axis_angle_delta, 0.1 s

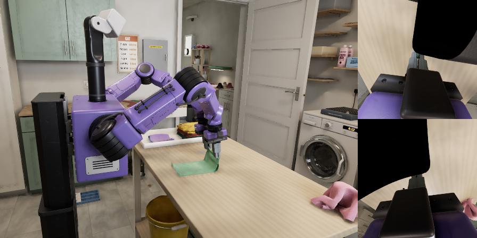R 562 -38 923, 16 1 -99, 98 -8 16, 3. L 571 70 924, 15 -11 -98, -98 8 -16, 7. Base. Camera -8 -959 1357, 37 90 -24, 93 -37 2

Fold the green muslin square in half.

right position: -1.7 0.2 1.1; rotation: -0.04 -1.00 0.00 3.0; gripper: 0.0
left position: -1.8 0.1 1.1; rotation: -0.21 -0.98 0.00 3.0; gripper: 0.4
base: 0.0 0.0 0.0
